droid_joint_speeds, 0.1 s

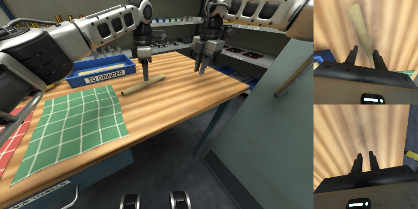R joints 113 28 -109 61 -69 94 -83, 558 -216 916, 0 0 -100, -91 -41 0, 21. L joints 100 2 -83 48 92 -102 -38, 554 24 901, 1 0 -100, -100 -10 -1, 44. Torso joints 242. Base. Head -3 43. Camera 123 -4 1121, 73 -4 -68, -5 -100 0

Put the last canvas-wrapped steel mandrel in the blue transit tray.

[0.00, 0.00, 0.00, 0.00, 0.00, 0.00, 0.00, 0.81, -0.01, -0.01, 0.03, 0.02, -0.03, -0.01, 0.71, 0.60, 0.000, 0.000, 0.000, 0.00, 0.00, 0.00]
